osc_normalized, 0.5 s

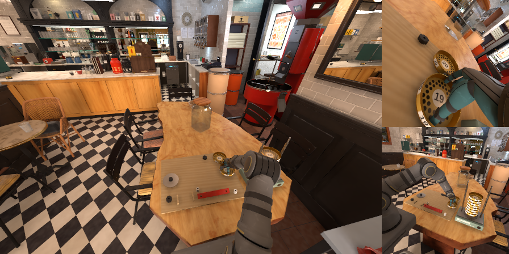R 564 -223 31, 0 0 -100, 97 -24 0, 52, tips 5 -7 103, 16 78 105, 5 37 62. Base. Camera 27 140 788, 81 -17 -56, -20 -98 0

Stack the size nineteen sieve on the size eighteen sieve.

[-0.256, -0.051, 0.558, 0.000, -0.002, 0.015, -1.00, 0.000, 0.000, 0.000, 0.000, 0.000, 0.000, 0.000, 0.000, 0.000, 0.000, 0.000, 0.000]
